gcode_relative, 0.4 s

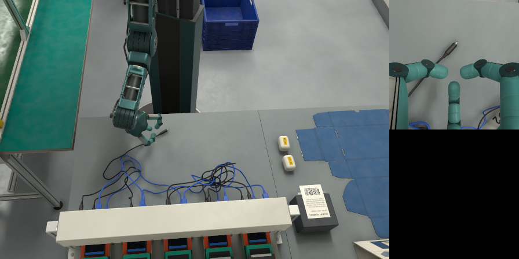R 324 109 60, -38 43 -82, 25 90 36, 21, tips 0 -19 137, 16 9 136, -16 9 137. Base. Camera 868 428 1086, -50 -15 -85, -35 94 4

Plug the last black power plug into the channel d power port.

G91 G1 X-4.2 Y-2.8 Z-7.2 A-3.9 B0.6 C4.5 S21.0
